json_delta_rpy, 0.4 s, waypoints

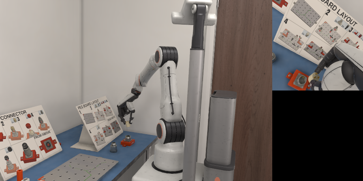R 437 -364 146, -19 1 -98, 98 -7 -19, 8, tips 22 47 176, 22 89 178, 10 64 89, -15 61 79, -31 59 72. Base. Camera -217 1196 614, 36 -92 -15, -93 -36 3

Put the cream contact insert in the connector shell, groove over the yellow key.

{"arm": {"position": {"x": -5.5, "y": 10.0, "z": -14.6}, "rotation": {"roll": 0.8, "pitch": -6.2, "yaw": 25.4}, "grip": 0.00, "thumb": {"thumb_x": 1.5, "thumb_y": 21.4, "thumb_z": -7.0}, "index": {"index_x": 3.9, "index_y": -24.6, "index_z": -8.8}, "middle": {"middle_x": -0.1, "middle_y": -0.7, "middle_z": 0.2}, "ring": {"ring_x": -0.3, "ring_y": 0.5, "ring_z": -0.7}, "little": {"little_x": 0.8, "little_y": -0.5, "little_z": 0.7}}, "base": {"forward": 0.0, "left": -0.1, "turn_left": 0.0}}
